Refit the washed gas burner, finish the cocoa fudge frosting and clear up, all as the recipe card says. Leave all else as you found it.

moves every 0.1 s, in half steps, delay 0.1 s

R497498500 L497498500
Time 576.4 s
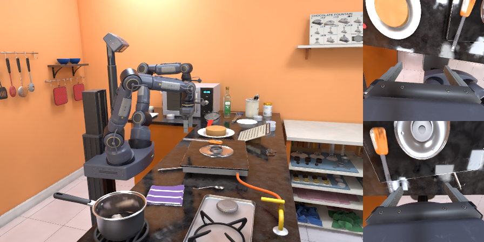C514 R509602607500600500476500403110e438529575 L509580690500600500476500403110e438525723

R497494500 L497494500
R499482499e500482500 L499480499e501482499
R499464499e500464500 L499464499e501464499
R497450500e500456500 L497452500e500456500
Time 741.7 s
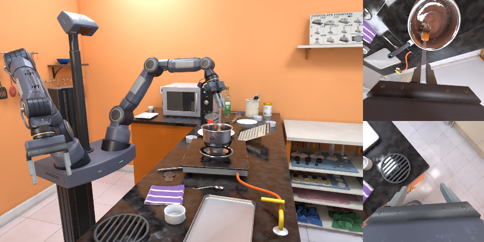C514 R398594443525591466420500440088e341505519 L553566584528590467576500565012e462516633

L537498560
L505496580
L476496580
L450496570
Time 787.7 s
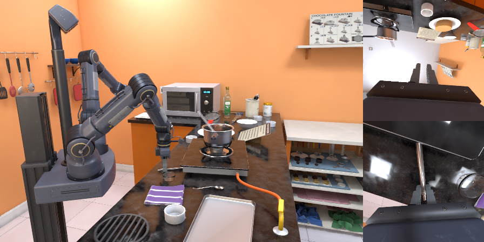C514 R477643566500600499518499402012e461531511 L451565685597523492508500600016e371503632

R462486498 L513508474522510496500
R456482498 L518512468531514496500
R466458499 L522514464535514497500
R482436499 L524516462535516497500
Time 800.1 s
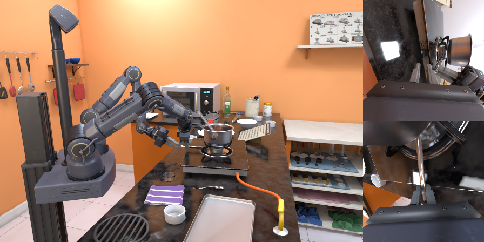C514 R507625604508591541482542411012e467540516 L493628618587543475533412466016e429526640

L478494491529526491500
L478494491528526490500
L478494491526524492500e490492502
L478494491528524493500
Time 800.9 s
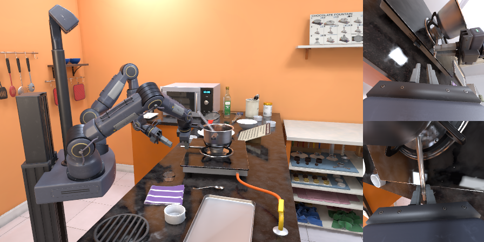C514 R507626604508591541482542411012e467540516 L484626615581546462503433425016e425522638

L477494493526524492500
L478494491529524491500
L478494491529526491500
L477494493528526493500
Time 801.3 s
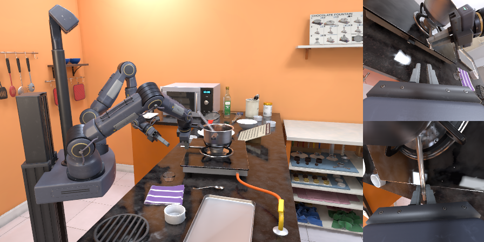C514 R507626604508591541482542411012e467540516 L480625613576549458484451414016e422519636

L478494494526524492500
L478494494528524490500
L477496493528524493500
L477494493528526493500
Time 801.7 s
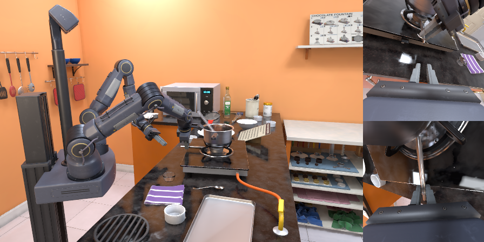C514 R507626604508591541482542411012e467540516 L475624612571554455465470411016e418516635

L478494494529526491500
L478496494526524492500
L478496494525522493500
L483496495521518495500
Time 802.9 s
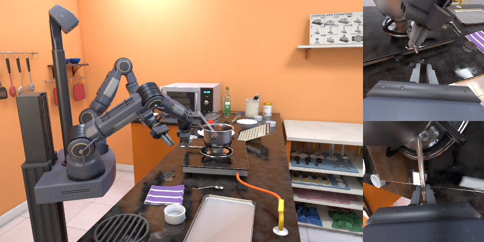C514 R507626603508591541482542411012e467540516 L487623607563562454441500419016e419514628

hold
hold
hold
L497500500499500499484
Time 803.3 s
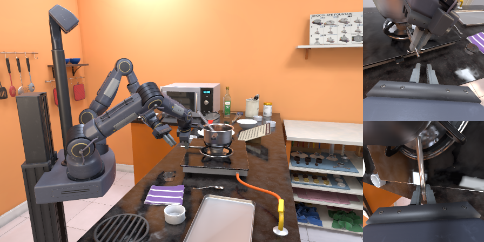C514 R507625603508591541482542411012e467540516 L489623607564562454441500419016e420515627

hold
hold
hold
hold
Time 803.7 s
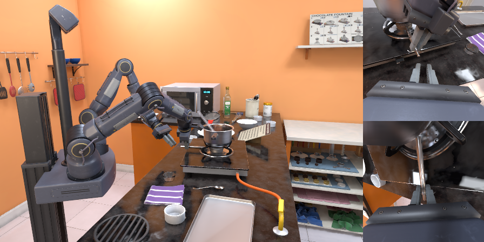C514 R507626603508591541482542411012e467540516 L488623607564561454441500419009e420515627

hold
L501498499
L515498495
L531498490
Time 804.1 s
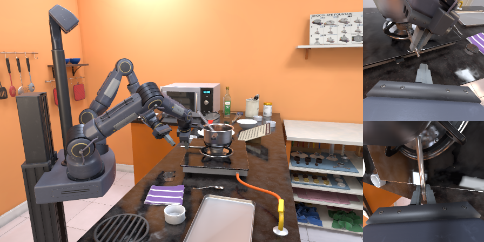C514 R507626603508591541482542411012e467540516 L489623607564561454441500419000e420515627

L542500489
L545500489
L539498492
L531498493
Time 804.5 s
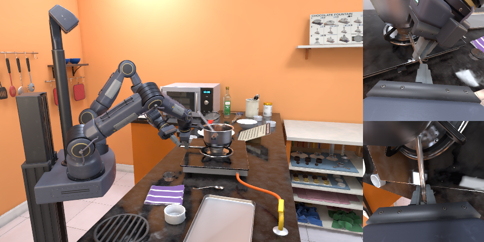C514 R507626603508591541482542411012e467540516 L498623605564561453441500419000e424517625

L520496496
R492496503 L506498497
L487500499
L466500504
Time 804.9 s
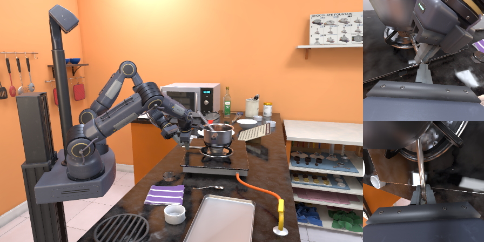C514 R507626603509591541482542411012e467540516 L501623604564562454441500419000e426518625

L438500509
L413500516
L399500519
L399500519
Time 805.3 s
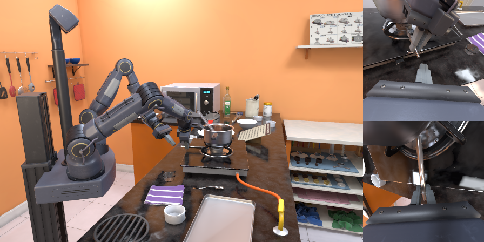C514 R507625604508591541482542411012e467540516 L486623607564561454441500419000e420515627

L417500514
L447498508
L473500503
hold
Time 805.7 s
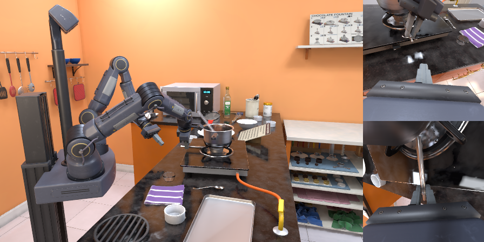C514 R507625604508591541482542411012e467540516 L472623610564561454442500419000e413512632

hold
hold
L515498495
L534498493
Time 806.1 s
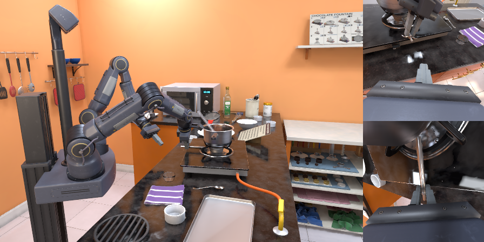C514 R507626604508591541482542411012e467540516 L472623610564561454441500419000e413512632

L557498487
L576498485
L585498480
L584498482
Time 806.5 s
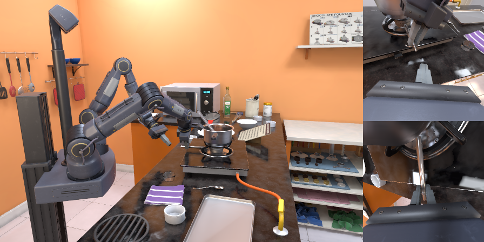C514 R507626604508591541482542411012e467540516 L485623607564561453441500419000e418514629

L569496484501500499500
L550496489
L538496491
L529498494
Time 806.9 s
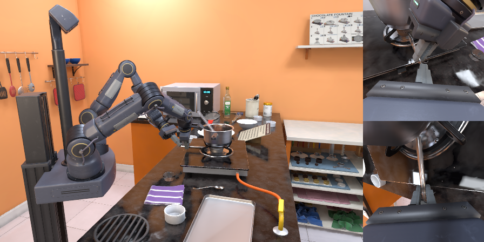C514 R507626603509591541482542411012e467540516 L499623604564562454441500419000e424518626

L520498496
hold
L494498500
L479500502
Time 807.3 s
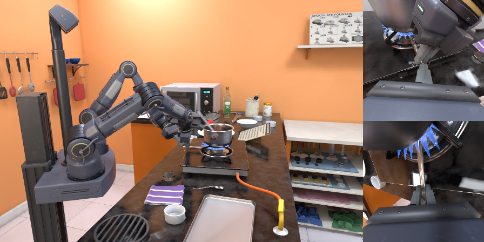C514 R508626603510591541482542411012e467540517 L501623604564562454441500419000e426518625

L459500506
L441500509
L423500514
L413500516
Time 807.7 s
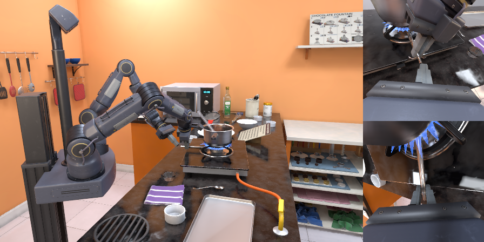C514 R507625604508591541482542411012e467540516 L492623606564561454441500419000e422516627

L412500517
L420498514
L440498510
L463500505
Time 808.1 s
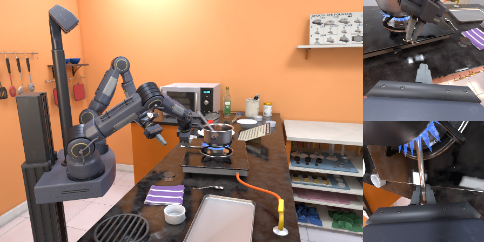C514 R507625604508591541482542411012e467540516 L475623609564561454441501419000e414513631

L482500502
hold
hold
hold
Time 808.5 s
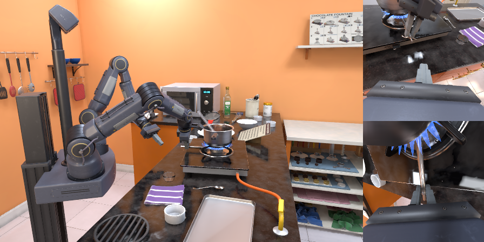C514 R507626604508591541482542411012e467540516 L472623610564561454441500419000e412512632

R486496501 L497496503494498503540
R472496504 L495490509489496506540
R452494508 L492482520481490509540
R439490504 L491476527474486514540
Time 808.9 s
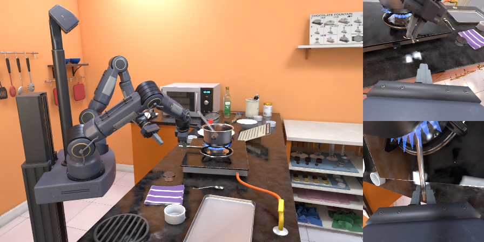C514 R503625604508591541482542411012e466539517 L471622611563561452443494418004e411512633

R441484484 L490474529470486516530
R447478463 L490474529468486517500
R456474441e475466447 L489474527468484517500
R463472434 L490474529468484517500
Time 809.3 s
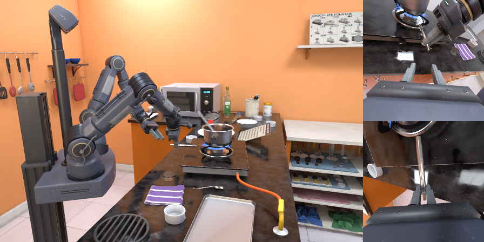C514 R491622600509591541482542411012e461531514 L469617618562557445454469416042e406511637

R472478445 L490474529468484517500
R481486464 L490474529468486517500
R491492483 L492472530470486516500e497502503
L492472530470484516500
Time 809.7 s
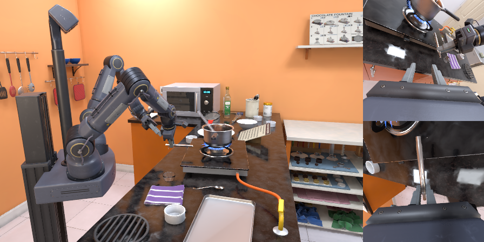C514 R486618590509591541482542411012e455525504 L467611624561551440469445422042e404511639

L490474529470484516500
L490474532470484516500
L492474530468486517500
L492472530468486517500
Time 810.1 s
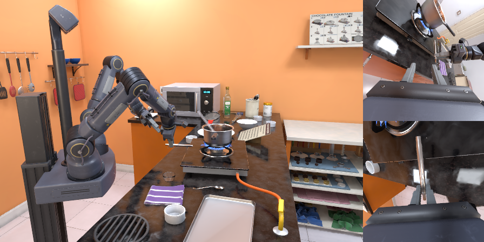C514 R486618590508591541482542411012e455525503 L466606631563544436486426434042e402511641

L492474530470484516500
L492472530470484516500
L492472530470484516500
L492472530470486516500
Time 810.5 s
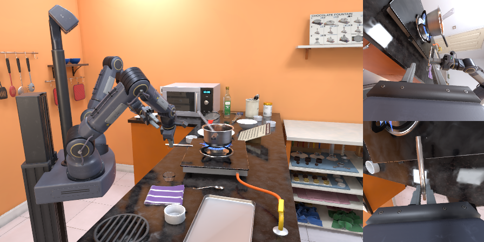C514 R486618590508591541482542411012e455525503 L464600638565538434502412452042e402512643

L490472532468484517500
L490472532467484516500
L492472530468484514500
L493474531470486516500
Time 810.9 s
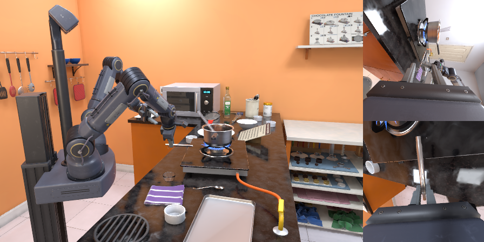C514 R486618590508591541482542411012e455525503 L462595645569530434518405476042e401512645

L492474530470486516500
L490472532470484516500
L490472532470484516500
L493472531470486516500
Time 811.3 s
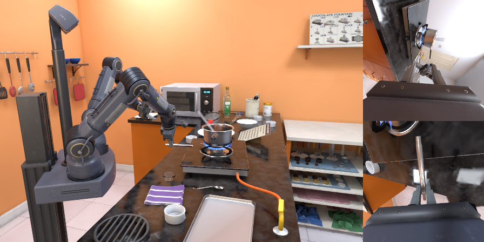C514 R486618590508591541482542411012e455525503 L461589652573524436531405500042e400513646

L493474531468486517500
L492474533468484517500e503502503
L492472533470484516500
L493472531470484516500
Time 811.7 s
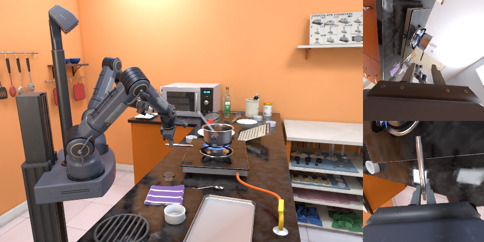C514 R486618590508591541482542411012e455525503 L460584660577519439541413525042e399513647

L492474533470484516500
L492474533470484516500
L492474533468484517500
L490474532468486517500
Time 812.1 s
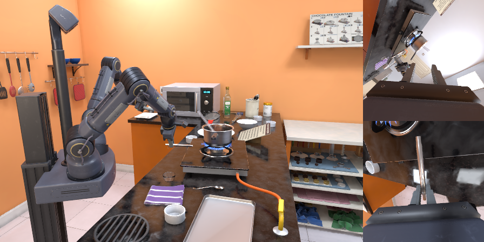C514 R486618590508591541482542411012e455525503 L458578667582515445547427549042e397513647

L492474533470486516500
L492476533470484516500
L492474533470484516500
L492474530470484516500
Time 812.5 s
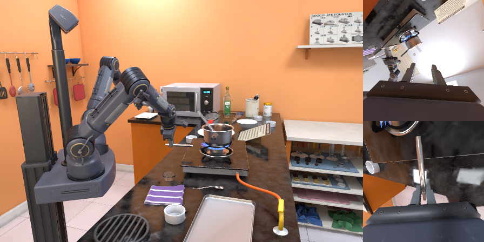C514 R486618590508591541482542411012e455525503 L457573675586513451548447569042e395512648

L492476530470484516500
L492476533470484516500
L490474534470484516500
L492474533470484516500
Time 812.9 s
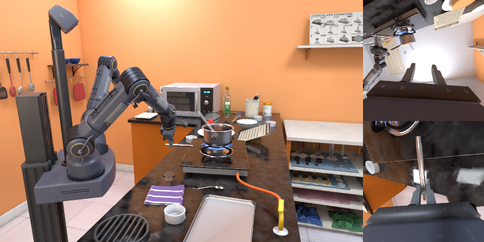C514 R486618590508591541482542411012e455525503 L455568682590514458544470584042e393511647

R498498496 L490476532470486516500
L492478530471486514500
L493482523476488511500
L495486514485492508500
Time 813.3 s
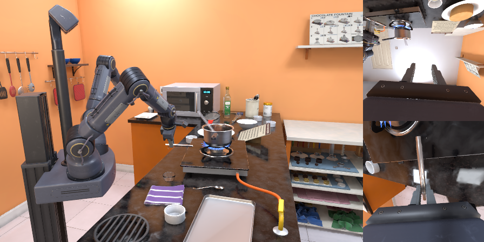C514 R486618590508591541482542411012e455525503 L454564689592515464537494593042e391510647

L497492506493496505500
L497496500
hold
hold
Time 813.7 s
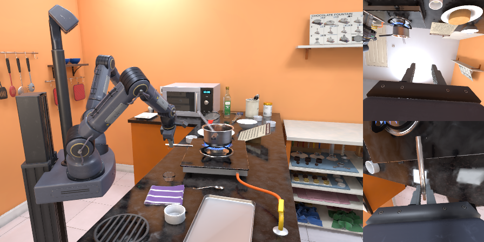C514 R486618590508591541482542411012e455525503 L453563691593516466535500594042e390510646

hold
hold
L498498496
L500498494
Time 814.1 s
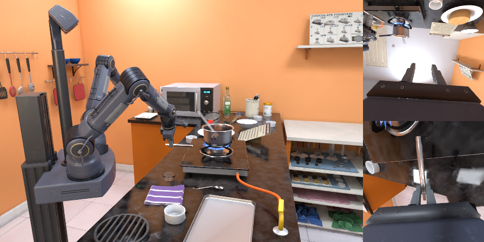C514 R486618590508591541482542411012e455525503 L453563691593516466535500594042e390510646

R500498497
hold
hold
hold
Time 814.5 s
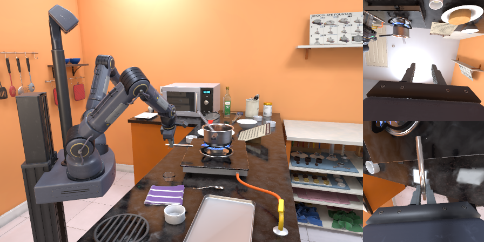C514 R486618590508591541482542411012e455525503 L454563691593516466535500594042e390510646

B501500496
B502499485
B504498470
B506498455
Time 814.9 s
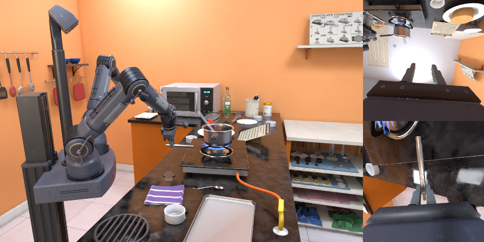C514 R488618586510591541480542412012e454525502 L458563688592516463537500593042e392510646

R498498496 B508497442
B509497434
B510496429
B509496429
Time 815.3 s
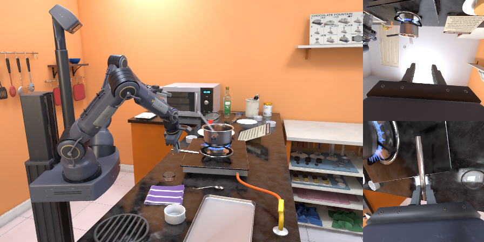C514 R495618565517591539464542417012e448525488 L484563670584516448553500585042e409510640

B509496432
B508497442
B507498452
B504499467
